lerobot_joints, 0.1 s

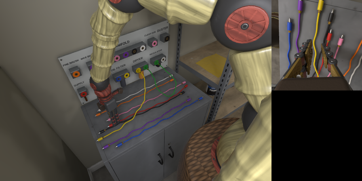R joints -33 30 40 83 -1 27 -77, 506 308 93, 0 -1 -100, 93 36 0, 23. Torso joints 461. Base. Camera -45 309 781, 71 -19 -68, -36 -93 -11
{"j1.pos": -33.1, "j2.pos": 29.8, "j3.pos": 40.4, "j4.pos": 82.7, "j5.pos": -0.9, "j6.pos": 27.1, "j7.pos": -77.2, "grip.pos": 18, "t1.pos": 461.0, "forward.pos": 0.0, "left.pos": 0.0, "turn_left.pos": 0.0}

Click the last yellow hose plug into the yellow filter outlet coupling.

{"j1.pos": -36.6, "j2.pos": 32.1, "j3.pos": 39.8, "j4.pos": 80.5, "j5.pos": -0.6, "j6.pos": 27.6, "j7.pos": -77.1, "grip.pos": 18, "t1.pos": 461.0, "forward.pos": 0.1, "left.pos": 0.0, "turn_left.pos": 0.0}
